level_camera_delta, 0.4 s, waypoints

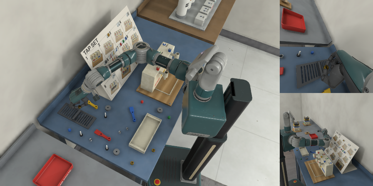R -252 1144 734, 0 100 0, -94 0 -34, 5, tips 18 32 106, 19 60 108, 6 45 64, -10 42 57, -22 42 52. Base. Camera 2042, 5 80 59, 100 -7 0

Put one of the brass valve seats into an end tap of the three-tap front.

R636456562499455499496t500501499i501495498m500500500r500500500l500500500 B500500500
